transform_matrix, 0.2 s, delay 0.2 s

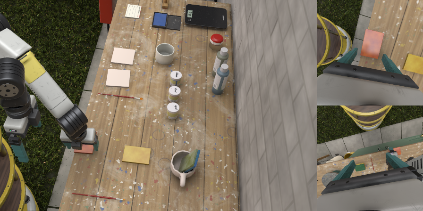R 506 -85 295, 0 0 -100, 0 100 0, 110. L 600 75 35, -1 26 -97, 100 5 0, 88. Camera 861 -637 1211, 0 63 -78, 99 10 7
right matrix: -1.000 0.000 -0.002 0.506 0.000 1.000 0.000 -0.085 0.002 0.000 -1.000 0.295; gripper: 0.110
left matrix: -0.045 0.999 -0.012 0.600 0.965 0.047 0.256 0.075 0.257 0.000 -0.967 0.035; gripper: 0.088

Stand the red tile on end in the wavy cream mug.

right matrix: -1.000 0.000 -0.001 0.506 0.000 1.000 -0.001 -0.084 0.001 -0.001 -1.000 0.295
left matrix: -0.046 0.999 -0.012 0.600 0.966 0.047 0.256 0.077 0.256 0.000 -0.967 0.019
